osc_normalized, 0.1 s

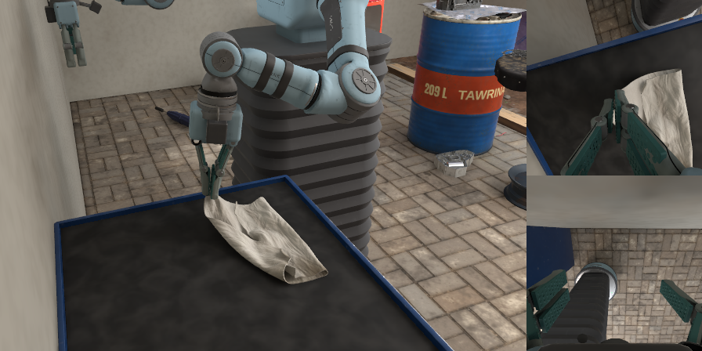R 552 -211 1127, 0 0 -100, 0 -100 0, 120. L 378 402 1033, 14 -2 -99, -96 23 -14, 1. Camera 563 1139 1456, -32 -82 -47, -93 37 -2

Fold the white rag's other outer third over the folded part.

[0.000, 0.000, 0.000, 0.000, 0.000, 0.000, -1.00, -0.075, -0.007, 0.031, -0.004, 0.029, 0.177, 1.00]
